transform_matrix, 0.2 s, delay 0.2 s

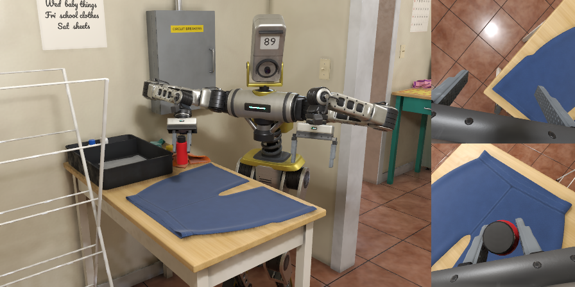R 443 -162 179, 52 27 -81, 46 -89 0, 42. L 425 330 202, 26 2 -97, 8 -100 0, 110. Base. Camera 1662 676 631, -84 -47 -28, -49 87 -1
right matrix: 0.719 0.461 0.519 0.443 0.371 -0.887 0.274 -0.162 0.587 -0.005 -0.809 0.179; gripper: 0.042
left matrix: 0.962 0.085 0.260 0.425 0.082 -0.996 0.022 0.330 0.261 0.001 -0.965 0.202; gripper: 0.110
base: 0.000 0.000 0.000

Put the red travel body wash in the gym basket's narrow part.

right matrix: 0.796 0.199 0.571 0.474 0.164 -0.980 0.113 -0.218 0.583 0.004 -0.813 0.185; gripper: 0.038
left matrix: 0.962 0.085 0.260 0.425 0.082 -0.996 0.022 0.330 0.261 0.000 -0.965 0.202
